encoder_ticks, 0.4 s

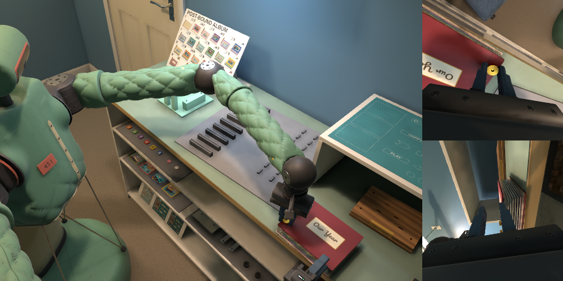R joints 102 41 -123 81 -117 -31 121, 1029 -173 881, 58 81 1, 9 -5 -99, 26. L joints 100 14 -98 70 -79 88 -55, 926 -46 875, -1 0 -100, -94 34 1, 21. Torso joints 461. Base. Camera 822 -704 1758, -14 73 -67, 98 20 1
3208,2511,644,2967,713,1699,3425,26,3188,2212,934,2842,1147,3053,1419,21,461,0,0,2048

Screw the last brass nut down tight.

3208,2511,644,2967,713,1699,3425,26,3183,2214,944,2843,1141,3057,1276,0,461,0,0,2048
